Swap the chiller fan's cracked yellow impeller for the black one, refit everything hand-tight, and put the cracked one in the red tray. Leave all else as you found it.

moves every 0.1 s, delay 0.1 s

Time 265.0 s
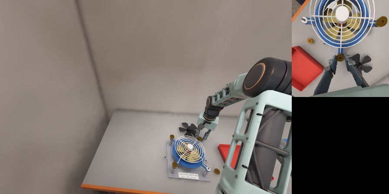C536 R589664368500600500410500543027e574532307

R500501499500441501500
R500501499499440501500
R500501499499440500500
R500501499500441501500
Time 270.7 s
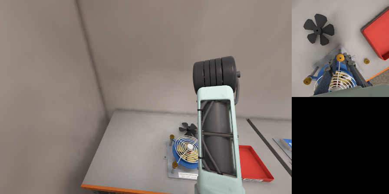C536 R589664368500600500589500455027e546535319

R500501500500453500500
R500501500500443500500e521494491
R500501500500440500500
R500501500500440500500
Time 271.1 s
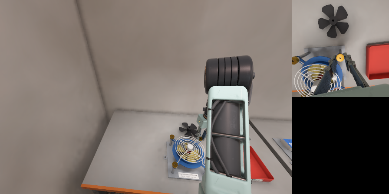C536 R589664368500600500597500523027e552533317

R500501500500441500500
R500501500499441501500
R500501500499441501500
R500501500499440501500
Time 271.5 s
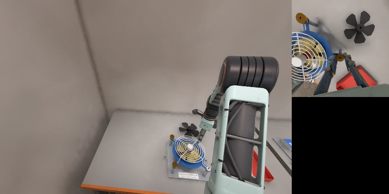C536 R589664368500600500543500590027e560531313

R500501500499440501500
R500501500499441501500e523501491
R500501500499440501500
R500501499499440501500
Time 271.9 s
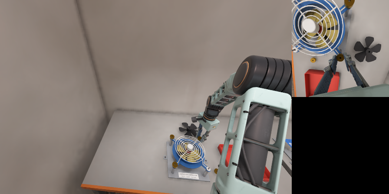C536 R589664368500600500456500590027e568531310

R500501499499441501500
R500501499499441500500
R500501499499440500500
R500501499499440501500
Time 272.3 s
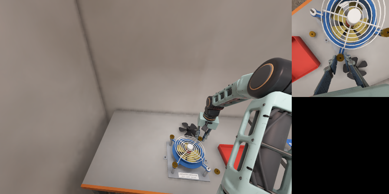C536 R589663368500600500402500522027e576532306

R500501499499441500500
R500501499499440500500e522508492
R500501499499440501500
R500501499499441501500
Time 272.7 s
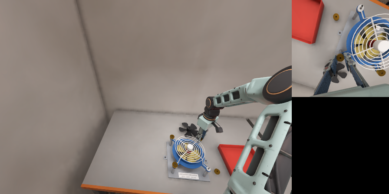C536 R589664368500600500422501437027e585535303

R500501500499441501500
R500501500499441501500
R500501500499440501500
R500501500499440500500e521515492
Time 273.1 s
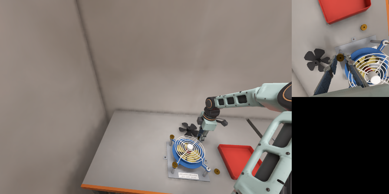C536 R589664368500600500500500400027e593539299

R500501500499440500500
R500501500499440501500
R500501500499444501500
R500501500500465500500
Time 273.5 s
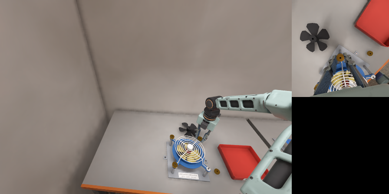C536 R589664368500600500578500438027e602545296

R500501500500488500500
hold
hold
R500501500500500500510
R500501500500500500508
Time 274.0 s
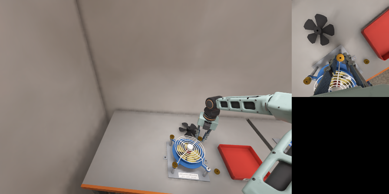C536 R589664368500600500589500455027e604546295

hold
hold
R500500500500504500500
R500500500500525500500
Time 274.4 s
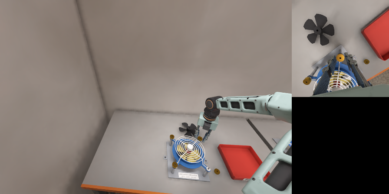C536 R589664368500600500589500455035e604547295

R500500500500547500500
R500499501500557500500e485488507
R500500500500560500500
R500500500500560500500
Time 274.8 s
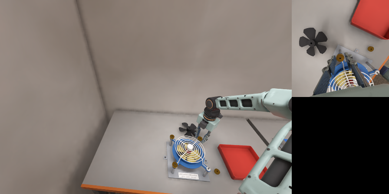C536 R589664368500600500550500413035e599543297

R500500500500559499500
R500500500500560499500
R500500500500561500500e483491507
R500499500500560500500
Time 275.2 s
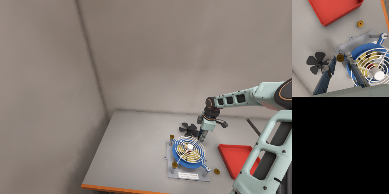C536 R589664368500600500463500407035e591537301

R500500500500560500500
R499500500500560499500
R500500499500559500500
R500499500500559500500
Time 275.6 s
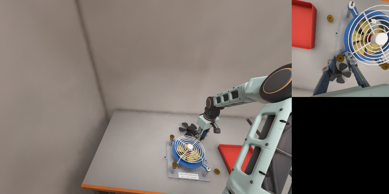C536 R589664368500600500404500472035e582534304

R500500500500559500500e483497507
R500500501500559499500
R500500500500560499500
R500500500500559500500
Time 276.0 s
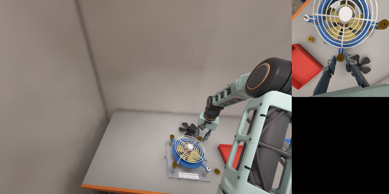C536 R589664368500600500418500558035e574532307

R500500499500559500500
R500500500500559500500
R499500500500559499500e483499508
R500500500500559499500
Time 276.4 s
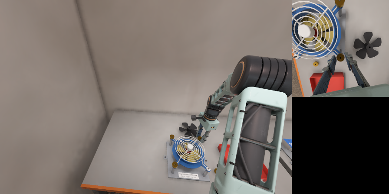C536 R589663368500600500494500600035e566531311

R500500500500559500500
R500500500500560500500
R500500500500560499500
R500500500500560499500
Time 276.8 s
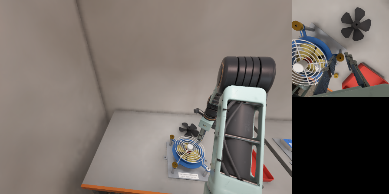C536 R589664368500600500574500568035e558532314

R500500500500559500500
R500500500500559500500e483505507
R500500500500555499485
R500500500500535499500
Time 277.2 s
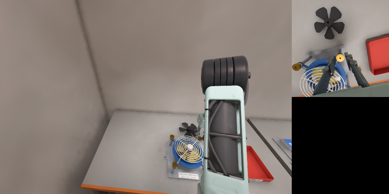C536 R589664368499600500599501484035e550534318

R499500500500513500500
hold
hold
R500500499500499500492
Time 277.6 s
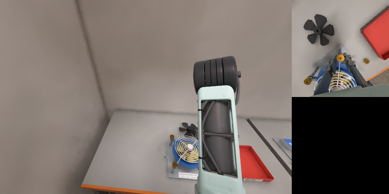C536 R589664368500600500589500454027e546535319

R500500499500495500500
R500501499499476500500
R500501499499454500500
R500501499500443501500
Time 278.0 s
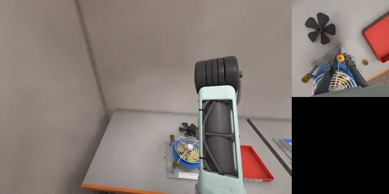C536 R589664368500600500595500468027e548534318

R500501499500441501500
R500501499499442500500e522496491
R500501499499441501500
R500501499499441501500
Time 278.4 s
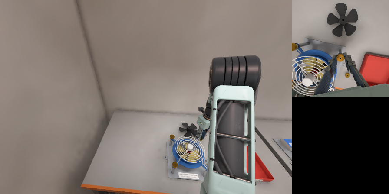C536 R589663368501600500586499550027e556532315

R500501499499442501500
R500501499499442501500
R500501499499443501500
R501501499499442501500
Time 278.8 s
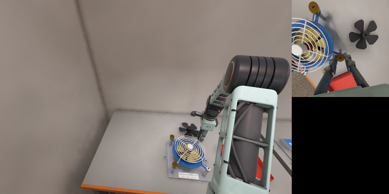C536 R589663368501600501516499599027e564531311

R501501500499442501500
R501501500499441501500
R500501500499442500500
R500501500499442500500e521504492
